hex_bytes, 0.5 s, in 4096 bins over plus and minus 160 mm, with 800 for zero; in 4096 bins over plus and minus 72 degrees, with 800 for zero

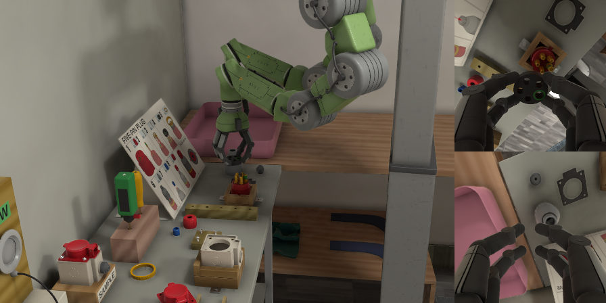R 7 643 1843, 0 100 0, -45 0 -89, 13, tips 19 -15 147, 18 15 146, -18 15 146, -18 -14 147. L -8 647 1560, -1 100 0, 92 1 40, 30, tips 19 23 146, 18 -22 146, -18 -22 146, -18 23 146. Base. Camera 1582, -1 37 93, 100 4 0

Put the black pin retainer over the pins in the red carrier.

8007FC801800800800E4B8008008008008008008008008008008008008D89499307FE80183CE0D800800800800800800800800800800800800800800800
